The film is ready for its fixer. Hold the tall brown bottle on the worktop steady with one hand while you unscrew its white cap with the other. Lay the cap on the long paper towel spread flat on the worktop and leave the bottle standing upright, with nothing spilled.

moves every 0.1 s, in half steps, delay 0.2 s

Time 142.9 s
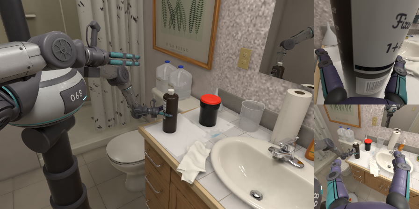C527 R478533373552529580585489449083t500450596i508549597m492549597e424524293 L517633490600500505505499400084t500553594i508434587m492434587e454581481

Lt500460497i500518510m500518510
Lt500469495i500516507m500516507
Lt500466494i500514506m500515506
Li500512505m500512505
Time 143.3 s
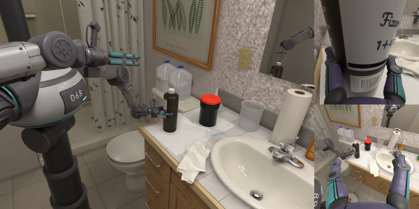C527 R478533373552529580585489449083t500450596i508549597m492549597e424524293 L517633490600500505505500400080t500534600i508444594m492444594e454581481

Lt500464493i500511504m500511504
Li500510504m500510504
hold
hold
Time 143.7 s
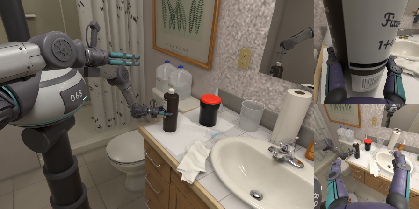C527 R478533373552529580585489449083t500450596i508549597m492549597e424524293 L517633490600500505505500400079t500535600i508445595m492445595e454581481

hold
Lt500463493i500509504m500509504
hold
hold
